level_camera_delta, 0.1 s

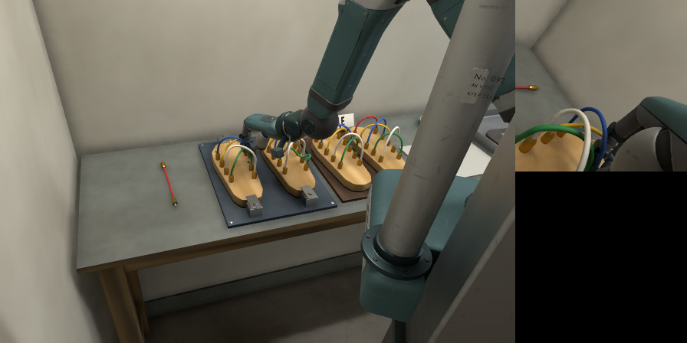R 11 539 781, -24 94 23, -65 -33 68, 0, tips 15 38 125, 21 53 125, 4 50 121. Base. Camera 612, 4 61 79, 100 -6 0

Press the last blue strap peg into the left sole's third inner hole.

R498504498500499500500t501502499i500497499m500500500 B500500500
